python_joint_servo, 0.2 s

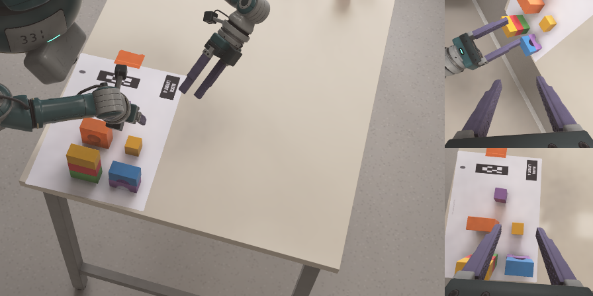R joints 75 -7 -93 69 -79 70 -65, 241 136 946, -33 32 -89, 69 73 0, 58. L joints -6 59 21 97 110 -91 13, 294 274 1030, 21 -76 -62, -6 62 -78, 58. Torso joints 623. Camera 1145 -219 2384, -43 30 -85, 49 87 6
right.servo_j([1.301, -0.121, -1.626, 1.211, -1.384, 1.229, -1.132])
right.gripper.move(0.058)
left.servo_j([-0.099, 1.023, 0.359, 1.698, 1.920, -1.596, 0.229])
left.gripper.move(0.058)
torso.move(0.623)

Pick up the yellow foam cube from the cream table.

right.servo_j([1.307, -0.117, -1.616, 1.223, -1.386, 1.237, -1.121])
left.servo_j([-0.097, 1.027, 0.365, 1.704, 1.923, -1.601, 0.239])
torso.move(0.599)
